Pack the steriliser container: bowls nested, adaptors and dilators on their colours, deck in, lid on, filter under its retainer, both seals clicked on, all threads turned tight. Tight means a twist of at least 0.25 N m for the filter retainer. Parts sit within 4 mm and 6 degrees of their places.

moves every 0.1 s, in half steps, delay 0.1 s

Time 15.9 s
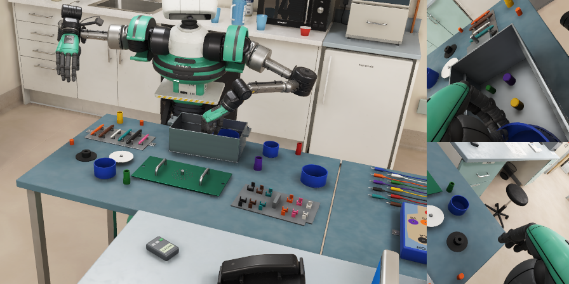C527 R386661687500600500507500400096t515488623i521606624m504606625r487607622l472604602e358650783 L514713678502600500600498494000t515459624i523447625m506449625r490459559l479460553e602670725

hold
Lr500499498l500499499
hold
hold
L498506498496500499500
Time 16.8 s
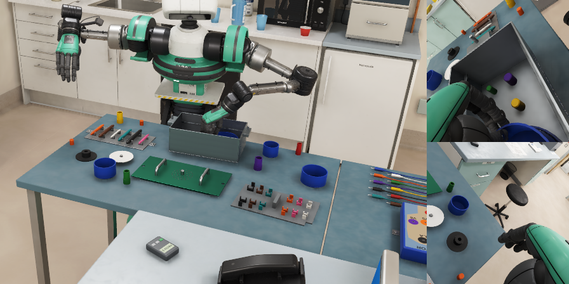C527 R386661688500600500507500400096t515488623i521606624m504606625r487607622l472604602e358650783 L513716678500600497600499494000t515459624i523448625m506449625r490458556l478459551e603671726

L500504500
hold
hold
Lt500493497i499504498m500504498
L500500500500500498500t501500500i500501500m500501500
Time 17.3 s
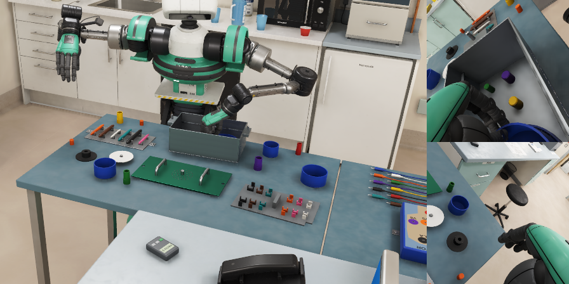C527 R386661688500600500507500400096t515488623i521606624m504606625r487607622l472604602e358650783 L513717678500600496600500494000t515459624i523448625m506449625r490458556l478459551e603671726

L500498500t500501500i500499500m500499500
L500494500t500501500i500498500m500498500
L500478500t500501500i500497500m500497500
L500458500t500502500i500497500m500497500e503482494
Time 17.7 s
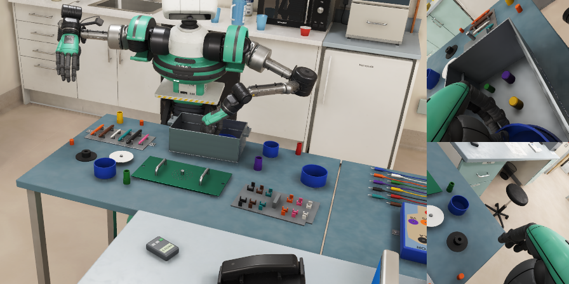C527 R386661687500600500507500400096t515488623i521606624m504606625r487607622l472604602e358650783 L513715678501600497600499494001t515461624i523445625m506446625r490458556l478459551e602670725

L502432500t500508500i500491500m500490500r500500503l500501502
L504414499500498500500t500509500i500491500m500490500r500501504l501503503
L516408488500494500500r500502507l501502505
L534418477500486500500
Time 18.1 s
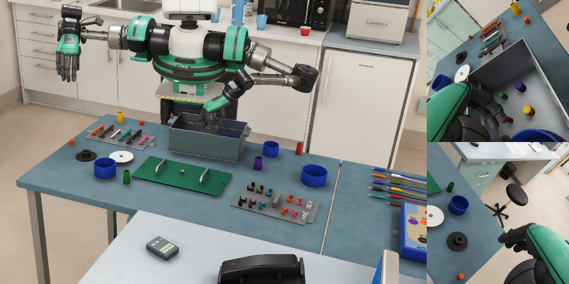C527 R386661688500600500507500400096t515488623i521606624m504606625r487607622l472604602e358651783 L514699677501600496600499496018t515470624i523436625m506436625r490459561l479461555e603666724

L556450462500478500500m500499500r500500504
L577484449500470500500r500500502l500500502
L586506442502466502500r500500502
L586514440502466502500l500500502
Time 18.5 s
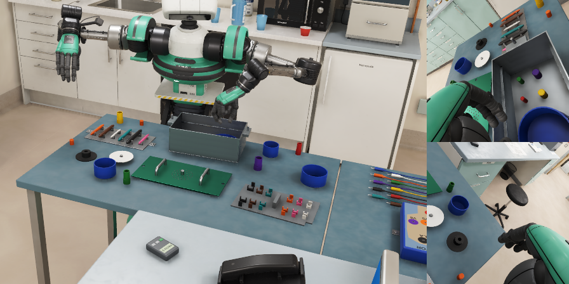C527 R386661687500600500507500400096t515488623i521606624m504606625r487607622l472604602e358650783 L529693667501600497599499516020t515471624i523435625m506435625r491460565l479461558e607659730

L584516440500466500500
L584518440500466498500t500501500
L586518442500468500500
L586516442500468500500
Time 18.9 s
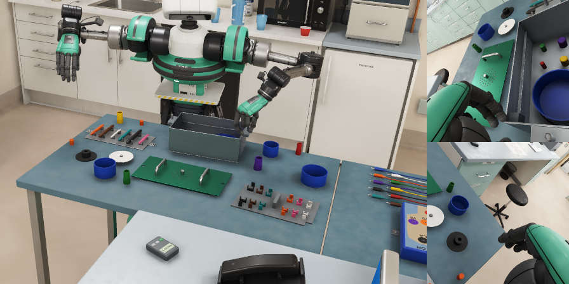C527 R386661687500600500507500400096t515488623i521606624m504606625r487607622l472604602e358651783 L547697654501600498592500540021t515471624i523435625m506435625r491460566l479461559e609656735

L586516442500466500500
L584518442500466500500
L584518442500466500500
L584518442500466500500
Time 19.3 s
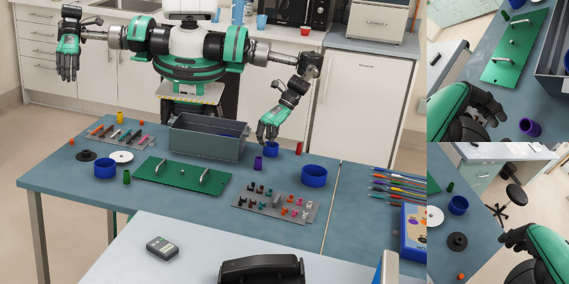C527 R386661688500600500507500400096t515488623i521606624m504606625r487607622l472604602e358650783 L566701641501600499579500562021t515472624i523435625m506435625r491460566l479461559e609656734

L584516440498466500500
L584516440498466500500
L582516442500466500500
L580516442500466500500e481520465
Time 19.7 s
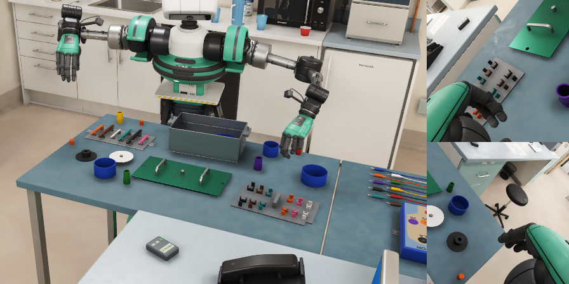C527 R386661688500600500507500400096t515488623i521606624m504606625r487607622l472604602e358650783 L584705629501600499561500579021t515472624i523435625m506435625r491460566l479461559e606661729

L575516447500470500500
L566516454498474498500
L541524468498482498500
L519528485
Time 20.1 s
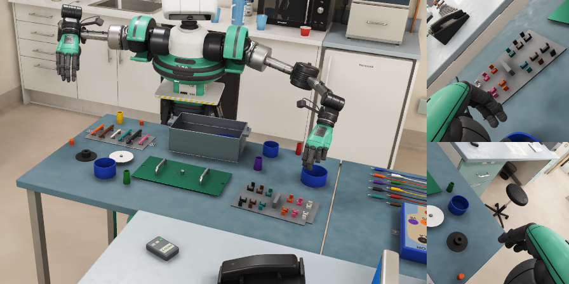C527 R386661687500600500507500400096t515488623i521606624m504606625r487607622l472604602e358651783 L598709619501600500545500589021t515472624i523435625m506435625r491460566l479461559e602665722

L505518495
hold
L498500500500498500500
hold
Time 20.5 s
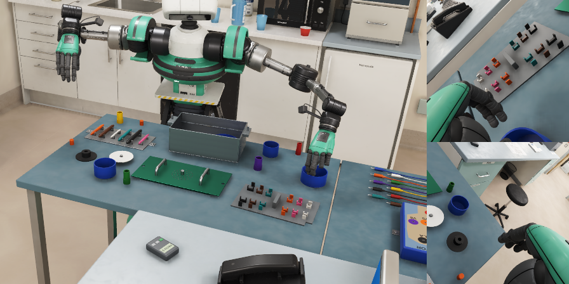C527 R386661688500600500507500400096t515488623i521606624m504606625r487607622l472604602e358651783 L599711618501600499544500590021t515472624i523435625m506435625r491460566l479461559e602666722

hold
L500512500t500498500i500502500m500503500
L500524500500502500500t500496500i500505500m500505500
L500526500m500505500
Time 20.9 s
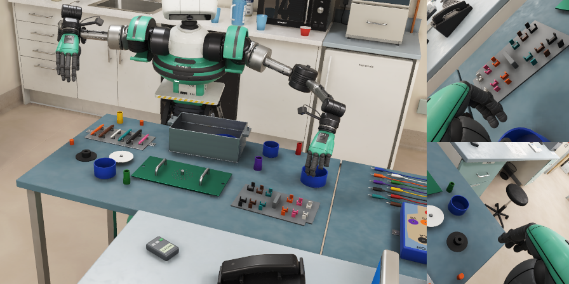C527 R386661688500600500507500400096t515488623i521606624m504606625r487607622l472604602e358651783 L599714619501600500544500590017t515470624i523437625m506438625r491460566l479461559e601667722

L500520500t500497500i500505500m500505500
L498512500t500497500i500505500m500505500
Lt500497500i500505500m500505500
Lt500497500i500505500m500505500
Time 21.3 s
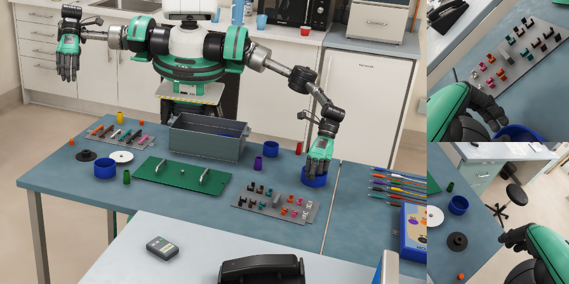C527 R386661687500600500507500400096t515488623i521606624m504606625r487607622l472604602e358651783 L599717618501600500544500590007t515466624i523444626m506444625r491460566l479461559e601668722

Lt500497500i500505500m500505500
Lt500496501i500505500m500504500
L500500502500500502500
Lt500495500
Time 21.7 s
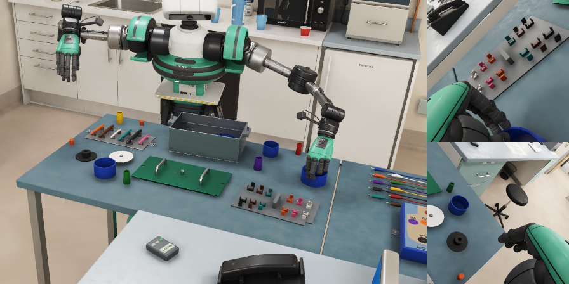C527 R386661687500600500507500400096t515488623i521606624m504606625r487607622l472604602e358651783 L599717618501600499544500590000t515463625i524449626m506449626r491460566l479461559e601668722

L500496502t500495498i499504499m500503499
L495478503500502500500t501489496i499507498m500506497r500500498l500499498
L488460510500506500500t501484493i498509496m499509495r500500497l501500497
L463452527500514500500t502483493l501499497
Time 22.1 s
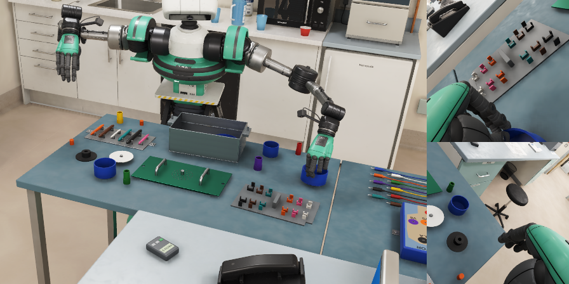C527 R386661687500600500507500400096t515488623i521606624m504606625r487607622l472604602e358651783 L597713619500600499546500589000t515462624i524451625m507450625r491460564l479461557e602666723

L441454543500522500500t502482493i497508497m499509496r500500497l501499498
L425454555500528500500r500500497l500500498
L420454558500532500500l500500498
L418456558500532500500r499500497l500500498
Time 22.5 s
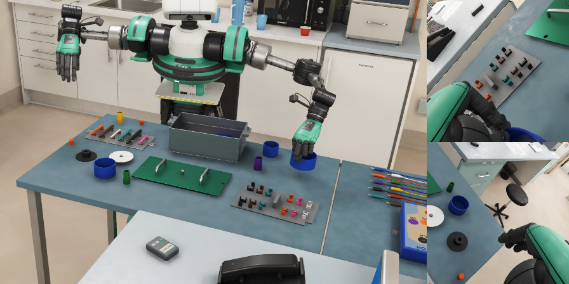C527 R386661688500600500507500400096t515488623i521606624m504606625r487607622l472604602e358651783 L583703630501600499562500578000t515462624i523451625m507451625r491460561l479460555e607660731

L418456556500532502500
L418456558502532502500m498508495r500499497l500499498
L418454558502532502500
L416454558502532500500
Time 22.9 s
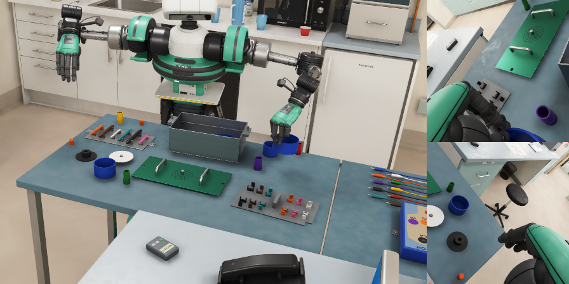C527 R386661687500600500507500400096t515488623i521606624m504606625r487607622l472604602e358651783 L565694642500600499578501562000t515462624i523451625m506451625r490459557l479459552e609655735

L418454558500532500500r499499499l500499499
L418456558500532502500
L418454558502530502500
L416454558502530502500r500498499e491508478
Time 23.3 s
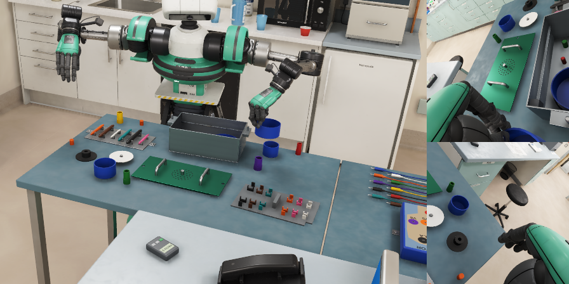C527 R386661688500600500507500400096t515488623i521606624m504606625r487607622l472604602e358651783 L547685655500600499590501543000t515462624i523451625m506451625r490458557l478458551e609655734

L418454556500532500500e488512472
L418456556500532500500
L418458556502532502500
L418462556502532502500
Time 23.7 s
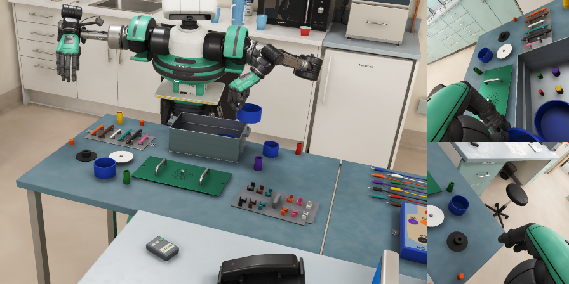C527 R386661688500600500507500400096t515488623i521606624m504606625r487607622l472604602e358651783 L530675667499600499598501520000t515462624i523451625m506451625r490457556l478458551e606659727

L421474555500530500500
L436512545500524500500
L457554532502516500500
L477580517502508502500
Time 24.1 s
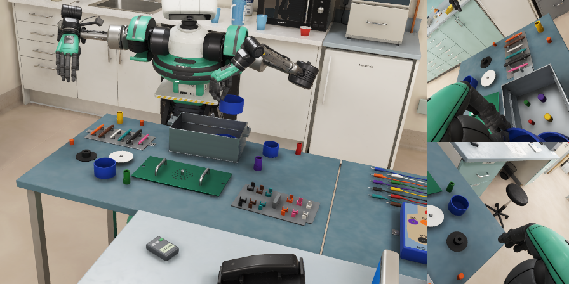C527 R386661687500600500507500400096t515488623i521606624m504606625r487607622l472604602e358651783 L516677677499600499600501502000t515462624i523451625m506451625r490457556l478458551e601663720

L493588505
L500588500
L502582498e513500522
L500566498
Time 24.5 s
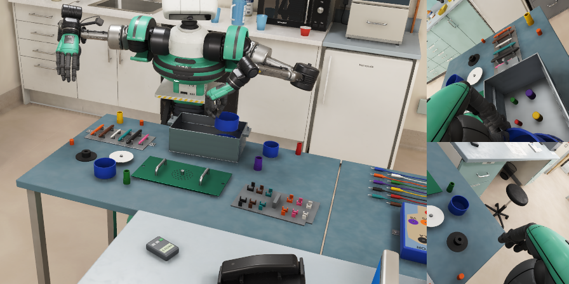C527 R386661688500600500507500400096t515488623i521606624m504606625r487607622l472604602e358651783 L515696677498600500600502501000t515462624i523451625m506451625r490457556l478458551e604665725

L500546500
L500524500
hold
hold
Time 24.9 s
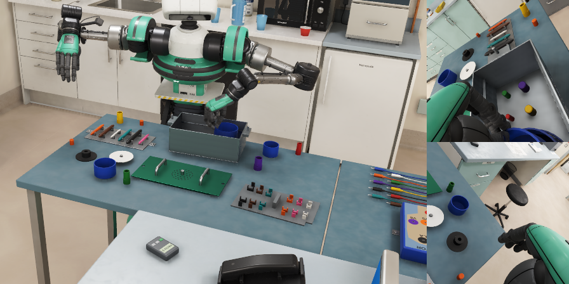C527 R386661687500600500507500400096t515488623i521606624m504606625r487607622l472604602e358651783 L515702677498600499600502501000t515462624i523451625m506451625r490457556l478458551e604666727

hold
hold
L500500502501500506500
L500502502504500511500t501482493i498507497
L502512500504500511500
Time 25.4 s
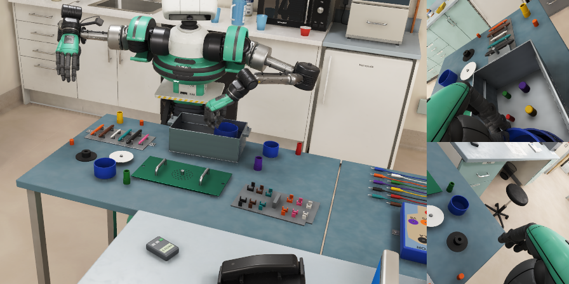C527 R386661687500600500507500400096t515488623i521606624m504606625r487607622l472604602e358651783 L515702678495600500600505501000t515462624i523451625m506451625r490457556l478458551e605665728

L502524500
L500532500501500504500
L500534500t502481493i499505498
L500534500500500500500
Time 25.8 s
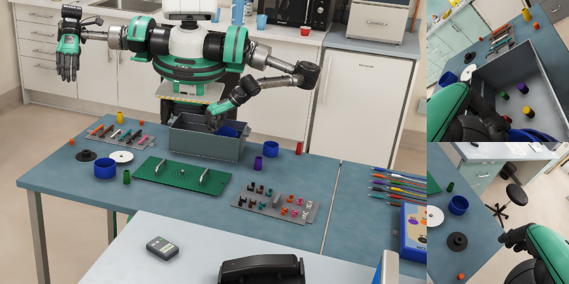C527 R386661687500600500507500400096t515488623i521606624m504606625r487607622l472604602e358651783 L515708678490600502600509502000t515462624i523452625m506451625r490457556l478458551e606666729

L500530500
L500516500
hold
hold
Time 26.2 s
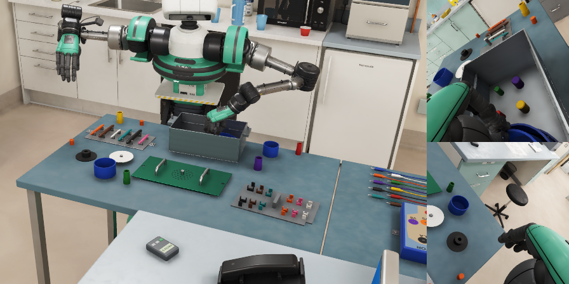C527 R386661687500600500507500400096t515488623i521606624m504606625r487607622l472604602e358651783 L515713678491600502600509501000t515462624i523452625m506451625r490457556l478458551e606667729

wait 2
Ri501500500r500492501l500499501 L500500500
Ri502500500m501500500r500462496l502480507
Ri502500500m502500500r502438471l505448498
Rr502448450l507439471
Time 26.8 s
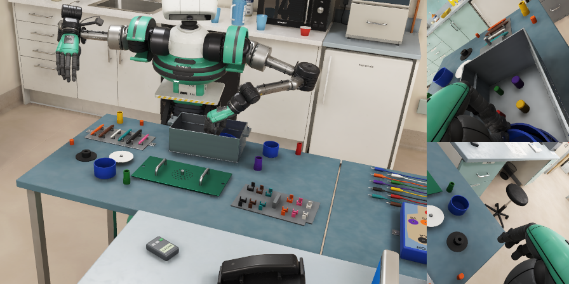C527 R386661687500600500507500400096t515488623i523605624m505606625r487564614l474578609e358651783 L515713678491600502600509502000t515462624i523452625m506451625r490457556l478458551e606667729

Rr503476452l505461452
Rl502488465
Rl500500484
Rl500501495
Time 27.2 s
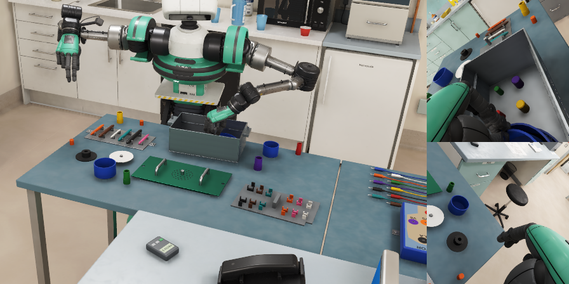C527 R386661687500600500507500400096t515488623i523606624m506606625r490540567l479538563e358651783 L515713678491600502600509502000t515462624i523452625m506451625r490457556l478458551e605667729

Rt500505501i500491501m500494500 Lt501490497i499502499m500504498
Rt500511501i500486501m500489500 L500498500t500499500i500499500m500501500
R505506493t500511501i501487500m500488500 Lt500501500m500499500
R513518480500498500500t500513500i501489500m500488500 L500496500t500501500i500498501m500498500
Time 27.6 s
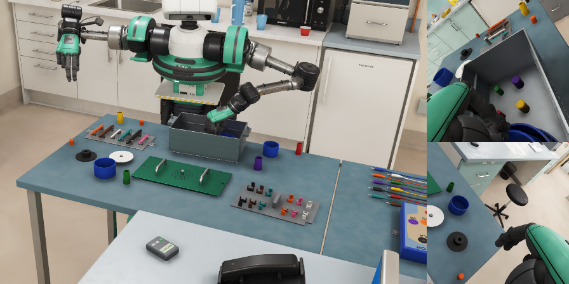C527 R386661687500600500507500400081t515498624i523592625m506596625r490540566l478539560e358651782 L515712678491600502600509502000t514464625i523453625m506450625r490457556l478458551e605667729

R524532463498498500500t500512500i500488500m500488500 L502488500t500501499i500497501m500497499
R534544449496496499500t500512500i500487500m500488500 L504470499500496500500t500501499i500495501m500497500
R540554439494496499500t500512500i500488500m500488500 L511464492500488500500t501507499i502485500m500490500r500502504l501502502
R542558436494496499500t500511500i500488500m500488500 L523468485500478498500t501507500i501485501r500501503l500501503
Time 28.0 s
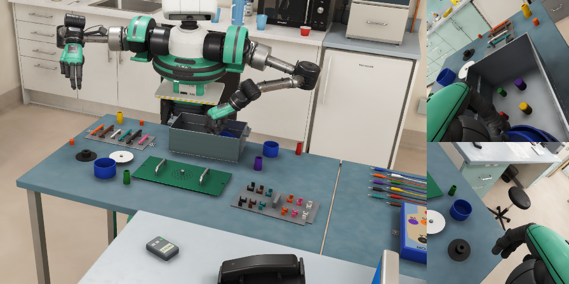C527 R393670677501600498510498400051t515512624i524576625m506581625r490540566l478539560e359656773 L516708677491600501599509506005t515467624i523448626m506445625r490458557l478459552e606664730

R545560434494496501500t500510500i500489500m500488500 L531476481500470498500t500504500r500502507l500502506
R545560432494496501500t500509500i500495500m501488500 L536478477500466498500t500499500i500497499r500501505
R545560432494496499500t500509500i500496500m501495500 L536478477500464498500t500497500i500501499r500500504l500500503
R545560432494496499500t500503500m500496500 L536476477501464496500t500497500r500500502l501500502
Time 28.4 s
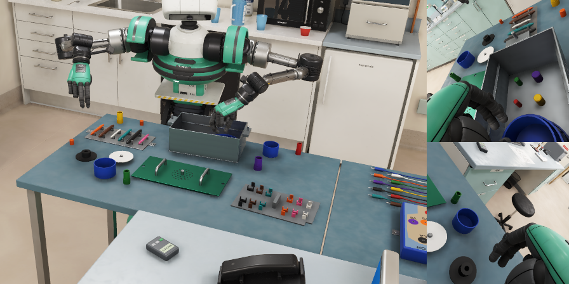C527 R402683662501600494513494401027t515525624i524567625m507567625r490540566l478539560e362663761 L523703672492600500595507529016t515470624i524438625m506439625r490459563l478461557e610656736

R543560432494494499500t500504500 L536478477501464496500r500500502
R543562432494494499500t500508498i499495499m500494498r500500499l501500499 L536478477500464498500
R545560432492496499500t500502500i500499500m500499500 L536478477500464498500r500501501l500500501
R545560434492496501500i500501500m500501500 L536476477501464496500
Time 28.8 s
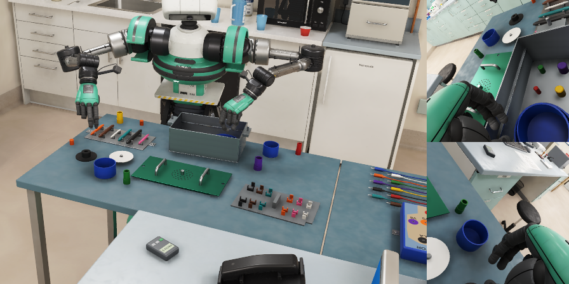C527 R412696647502600491517490402017t515531624i523563625m506563625r490540566l479539559e369671749 L531698667495600499584505553014t515468624i524438625m506439625r490459565l479461559e611649741

R542558436494496501500 L536476477501464496500
R537552441494496499500 L536478477501464496500
R530544452 L538478476501464496500
R522532465496498499500 L536476477500464498500
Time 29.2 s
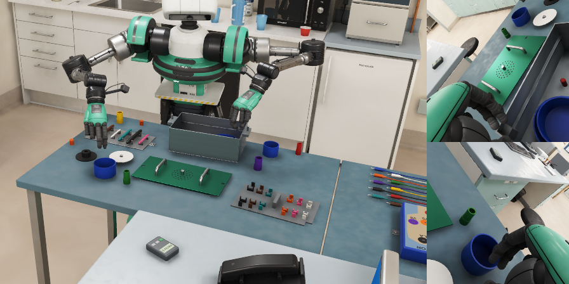C527 R420707635503599488519487403021t515528624i524565625m506565625r490540566l479539559e377677739 L539693662497600499567502574014t515468624i524438625m506439625r490460566l478461559e612645744

R514518478 L534478479500466498500
R505506491 L531480481501470496500
L527484482501474496500
L520488487500480498500
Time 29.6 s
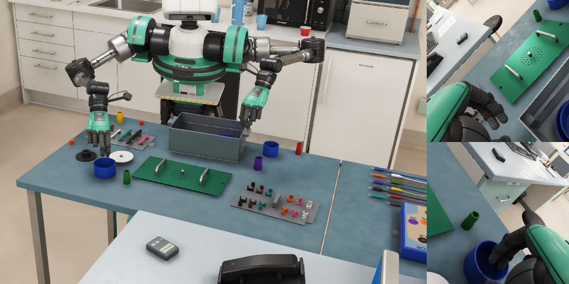C527 R422710632503599487520486403021t515528624i524565625m506565625r490540566l479539559e379678737 L546689657500600499549501587014t515468624i524438625m506439625r490460566l478461559e612644744

L511492494500488500500
hold
L500498500
hold
hold
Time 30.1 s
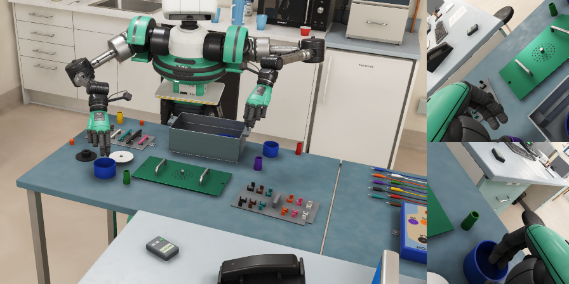C527 R422710632503599487520486403021t515528624i524565625m506565625r490540566l479539559e379678737 L547688656500600499544501590014t515468624i524438625m506439625r490460566l478461559e612644744

L495502505500508498500t500506500i500494500m500493500
L490504511501518496500t500508500i500492500m500492500
L483506516503526496500
L481508521503530494500t500503500
